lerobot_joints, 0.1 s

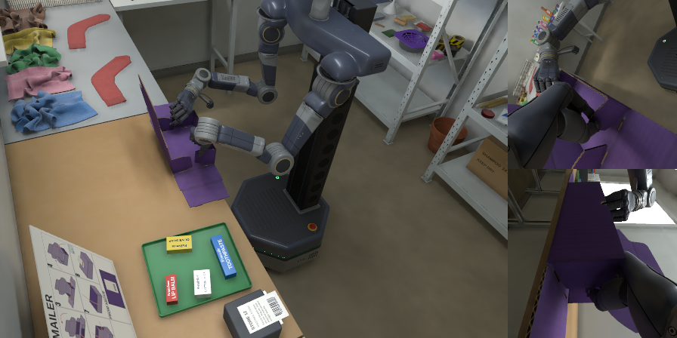R joints 29 1 -17 102 68 -56 -120, 532 -134 49, 86 10 -49, 10 93 36, 0, tips 16 47 121, 23 59 121, 6 44 75, -10 40 66, -21 39 60. L joints 8 42 -16 79 56 -114 -92, 487 75 61, 20 -11 -97, 48 88 0, 0, tips 16 -39 124, 17 -50 125, 6 -46 63, -10 -42 56, -22 -42 51. Torso joints 533. Base. Camera 884 1059 1087, -38 -59 -72, -89 45 10
{"right_j1.pos": 28.6, "right_j2.pos": 1.1, "right_j3.pos": -17.3, "right_j4.pos": 102.5, "right_j5.pos": 68.2, "right_j6.pos": -56.1, "right_j7.pos": -119.5, "right_grip.pos": 0, "right_thumb_x.pos": 16.3, "right_thumb_y.pos": 47.3, "right_thumb_z.pos": 120.6, "right_index_x.pos": 22.6, "right_index_y.pos": 58.8, "right_index_z.pos": 121.0, "right_middle_x.pos": 6.5, "right_middle_y.pos": 43.7, "right_middle_z.pos": 74.6, "right_ring_x.pos": -9.8, "right_ring_y.pos": 39.9, "right_ring_z.pos": 66.4, "right_little_x.pos": -21.0, "right_little_y.pos": 39.5, "right_little_z.pos": 59.6, "left_j1.pos": 7.6, "left_j2.pos": 42.4, "left_j3.pos": -15.6, "left_j4.pos": 79.4, "left_j5.pos": 55.7, "left_j6.pos": -113.7, "left_j7.pos": -92.5, "left_grip.pos": 0, "left_thumb_x.pos": 16.0, "left_thumb_y.pos": -38.6, "left_thumb_z.pos": 124.0, "left_index_x.pos": 16.9, "left_index_y.pos": -50.0, "left_index_z.pos": 125.2, "left_middle_x.pos": 6.3, "left_middle_y.pos": -45.6, "left_middle_z.pos": 62.7, "left_ring_x.pos": -10.1, "left_ring_y.pos": -42.2, "left_ring_z.pos": 56.1, "left_little_x.pos": -21.9, "left_little_y.pos": -41.7, "left_little_z.pos": 50.6, "t1.pos": 533.1, "forward.pos": 0.0, "left.pos": 0.0, "turn_left.pos": 0.0}

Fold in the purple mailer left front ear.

{"right_j1.pos": 27.9, "right_j2.pos": 2.6, "right_j3.pos": -17.8, "right_j4.pos": 101.0, "right_j5.pos": 68.1, "right_j6.pos": -55.0, "right_j7.pos": -119.2, "right_grip.pos": 0, "right_thumb_x.pos": 20.0, "right_thumb_y.pos": 64.9, "right_thumb_z.pos": 111.4, "right_index_x.pos": 20.4, "right_index_y.pos": 42.0, "right_index_z.pos": 113.0, "right_middle_x.pos": 6.5, "right_middle_y.pos": 43.7, "right_middle_z.pos": 74.5, "right_ring_x.pos": -9.9, "right_ring_y.pos": 39.8, "right_ring_z.pos": 66.4, "right_little_x.pos": -21.5, "right_little_y.pos": 39.5, "right_little_z.pos": 58.8, "left_j1.pos": 7.5, "left_j2.pos": 42.5, "left_j3.pos": -15.6, "left_j4.pos": 79.2, "left_j5.pos": 55.7, "left_j6.pos": -113.6, "left_j7.pos": -92.6, "left_grip.pos": 0, "left_thumb_x.pos": 19.4, "left_thumb_y.pos": -69.3, "left_thumb_z.pos": 108.9, "left_index_x.pos": 23.5, "left_index_y.pos": -19.6, "left_index_z.pos": 107.6, "left_middle_x.pos": 6.4, "left_middle_y.pos": -45.6, "left_middle_z.pos": 62.6, "left_ring_x.pos": -10.6, "left_ring_y.pos": -41.7, "left_ring_z.pos": 56.8, "left_little_x.pos": -21.5, "left_little_y.pos": -41.7, "left_little_z.pos": 50.5, "t1.pos": 532.9, "forward.pos": 0.0, "left.pos": 0.1, "turn_left.pos": 0.0}
